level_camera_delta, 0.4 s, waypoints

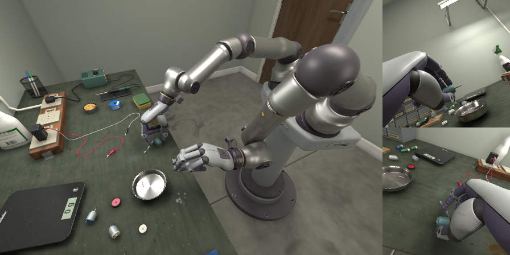R -140 496 463, 10 94 -33, -94 -2 -33, 16, tips 16 24 137, 25 78 138, 6 36 98, -11 30 88. L -35 424 290, -88 45 -16, 41 89 21, 15, tips 17 -36 137, 24 -67 137, 6 -67 137, -11 -28 70. Camera 524, 0 68 73, 100 0 0

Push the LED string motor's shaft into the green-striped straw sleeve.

R503500501499486503499t501500500i500500499m500500500r500500500 L500500500500500500485t502482494i500508497m500508497r500500501
